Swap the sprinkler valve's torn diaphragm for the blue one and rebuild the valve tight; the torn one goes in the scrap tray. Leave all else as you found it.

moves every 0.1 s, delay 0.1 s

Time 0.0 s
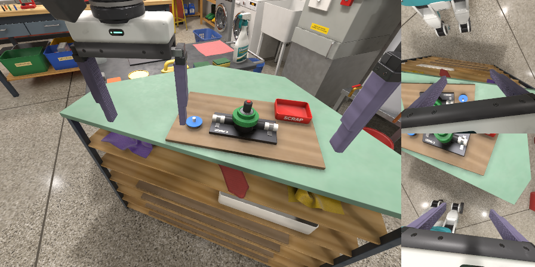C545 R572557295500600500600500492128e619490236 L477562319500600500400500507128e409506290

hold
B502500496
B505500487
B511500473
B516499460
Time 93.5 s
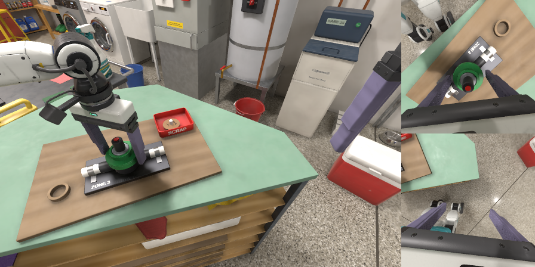C545 R572557295500600500600500492128e619490236 L451602328500600500404500528104e390530285

L499500501500499500500
L499493501
L500481500
L501467499
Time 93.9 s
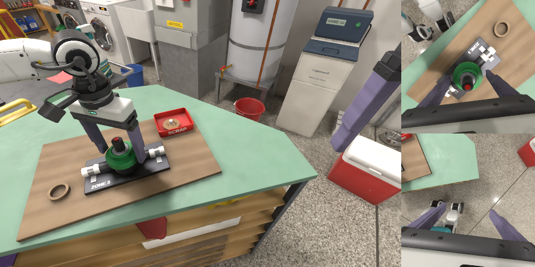C545 R572557295500600500600500492128e619490236 L451600328500600500404499527104e390529285

L501455498e503480498
L503452491500500500524e504477497
L508456481
L510466477
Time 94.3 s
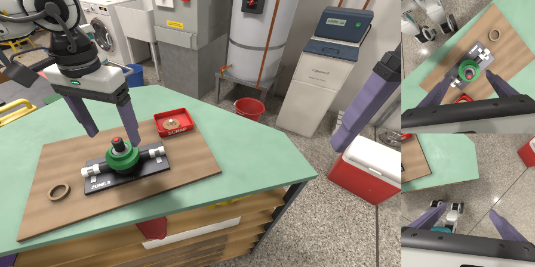C545 R572557295500600500600500492128e619490236 L452581325500600501404500527104e390522283

L509477480499500501500
L506488486
L503495494
hold
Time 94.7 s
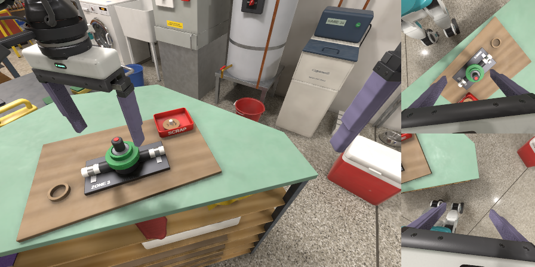C545 R572557295500600500600500492128e619490236 L455572318499600500404499527128e391517282

hold
hold
hold
hold
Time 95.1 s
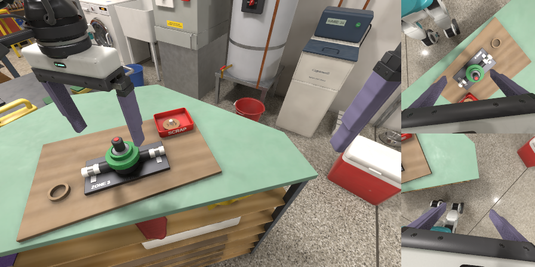C545 R572557295500600500600500492128e619490236 L455572318499600500404499527128e391517282

hold
hold
hold
hold
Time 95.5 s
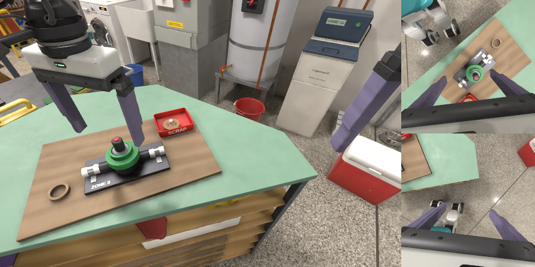C545 R572557295500600500600500492128e619490236 L455572318499600500404499527128e391517282

done
